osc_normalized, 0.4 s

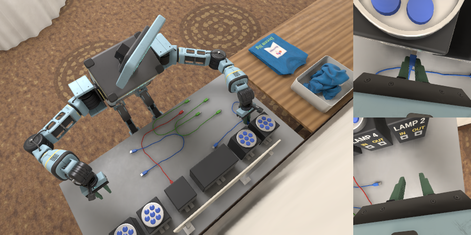R 545 -441 160, 34 1 -94, 0 -100 -1, 36. L 671 431 54, 35 0 -94, -1 -100 0, 15. Base. Camera 917 -229 1233, -40 26 -88, 61 79 -4

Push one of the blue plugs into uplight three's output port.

[0.000, 0.000, 0.000, 0.000, 0.000, 0.000, 0.35, 0.116, -0.003, 0.007, 0.000, 0.000, 0.000, 1.00, -0.002, 0.000, 0.000]
